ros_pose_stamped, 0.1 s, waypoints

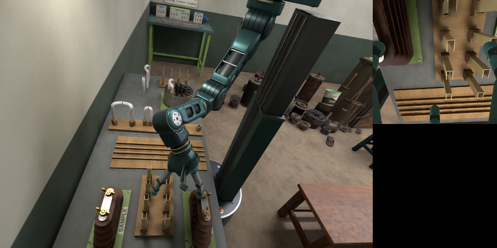R 278 490 144, 1 1 -100, 92 -39 0, 148, tips 0 -87 152, 73 42 152, -73 42 153. Base. Camera 299 848 699, -2 -77 -64, -98 -10 16
pose: {position: {x: 0.2779, y: 0.4903, z: 0.1438}, orientation: {x: -0.833, y: -0.554, z: -0.008, w: 0.003}}
gripper: {position: 0.1478}
thumb: {thumb_x: 0.0000, thumb_y: -0.0865, thumb_z: 0.1518}
index: {index_x: 0.0727, index_y: 0.0420, index_z: 0.1524}
middle: {middle_x: -0.0729, middle_y: 0.0421, middle_z: 0.1526}
base: {forward: 0.0000, left: 0.0000, turn_left: 0.000}

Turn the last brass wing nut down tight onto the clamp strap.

pose: {position: {x: 0.2622, y: 0.4484, z: 0.1438}, orientation: {x: -0.901, y: -0.435, z: -0.002, w: 0.002}}
gripper: {position: 0.1379}
thumb: {thumb_x: 0.0000, thumb_y: -0.0788, thumb_z: 0.1542}
index: {index_x: 0.0725, index_y: 0.0422, index_z: 0.1527}
middle: {middle_x: -0.0718, middle_y: 0.0417, middle_z: 0.1523}
